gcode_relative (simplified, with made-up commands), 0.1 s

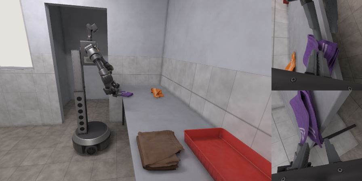R 406 -107 37, 61 64 -46, -32 -34 -89, 36. L 431 -54 61, 57 -68 -47, -30 36 -88, 4. Base. Camera 186 -1798 638, 25 92 -30, 97 -24 4

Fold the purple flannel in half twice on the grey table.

T1 G91 G1 X0.2 Y-2.2 Z-0.1
T2 G91 G1 X-1.2 Y-0.4 Z-1.0 A0.0 B0.0 C0.0 S5.3
